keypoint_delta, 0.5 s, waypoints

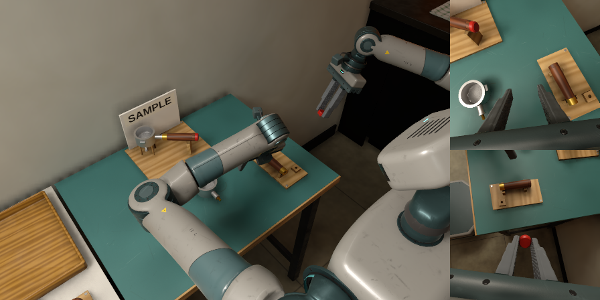R 312 816 950, -35 93 -10, -34 -3 94, 25. L 60 882 780, -17 91 39, 92 1 39, 54. Base. Camera 971, -1 72 69, 100 2 0

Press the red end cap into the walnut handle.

R500500500496500509503500491 L623508525462495510482496476 B500500500
